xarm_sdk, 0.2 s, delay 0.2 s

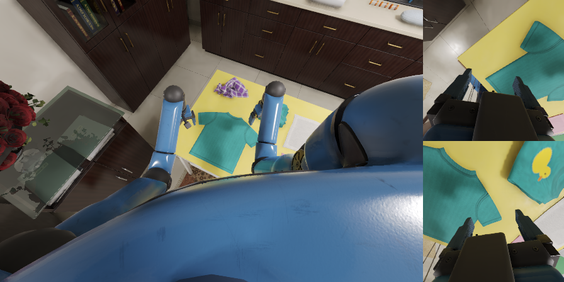R 430 -402 944, 0 0 -100, 0 -100 0, 94. L 509 -10 971, 0 0 -100, 0 -100 0, 94. Base. Camera 94 -20 1667, 38 -13 -92, -31 -95 0
right.set_servo_cartesian([430.1, -402.0, 944.0, -180.0, 0.3, 0.0])
right.set_gripper_position(850)
left.set_servo_cartesian([509.4, -10.1, 970.8, -180.0, 0.2, 0.0])
left.set_gripper_position(850)
base.move(0.0, 0.0, 0.0)

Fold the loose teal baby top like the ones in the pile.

right.set_servo_cartesian([426.2, -401.1, 946.5, -180.0, 0.0, 0.0])
left.set_servo_cartesian([505.7, -9.2, 973.1, -180.0, 0.0, 0.0])
base.move(0.5, -0.3, 0.2)
